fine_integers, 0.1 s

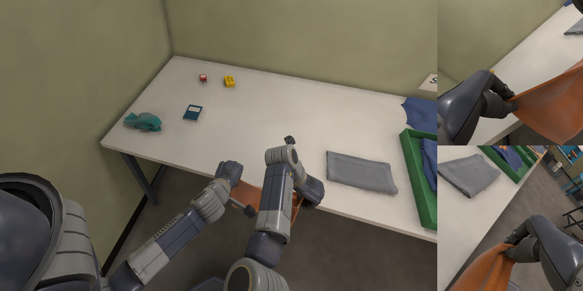R 477 -146 109, 0 -1 -100, 9 -100 1, 0, tips 10 39 125, 22 50 126, 5 54 126, -12 47 122, -28 49 109. L 476 80 111, 39 -4 -92, -91 10 -39, 0, tips 15 -37 126, 22 -51 126, 5 -51 126, -13 -47 121, -28 -49 110. Base. Head 18 52. Camera 104 24 774, 58 19 -79, 31 -95 0
47710,-14637,10929,31313,1460,-19,0,981,3880,12534,2161,5005,12560,494,5358,12620,-1231,4692,12171,-2755,4870,10938,47630,8036,11127,-18976,21137,-4298,0,1470,-3735,12566,2174,-5134,12598,492,-5069,12616,-1288,-4694,12117,-2769,-4893,10959,0,0,0,3151,9093

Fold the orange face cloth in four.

48067,-14739,9001,31139,1535,36,37,1903,7304,10988,1928,3322,11808,467,4362,12130,-1228,4643,12166,-2748,4866,10938,48026,8111,9106,-19602,20570,-4017,0,1913,-7162,11025,1893,-3172,11779,480,-4165,12154,-1288,-4688,12118,-2762,-4890,10959,1,3,0,3148,9095
